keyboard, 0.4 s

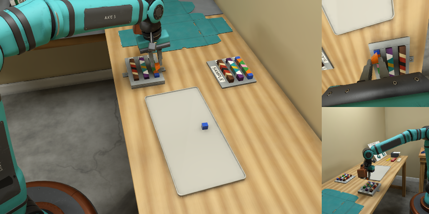R -19 680 876, 11 99 2, -96 11 -26, 18. Camera 758, 0 73 69, 100 0 0

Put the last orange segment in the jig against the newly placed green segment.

> a17 f19 w59 i1 e2 l2 x5
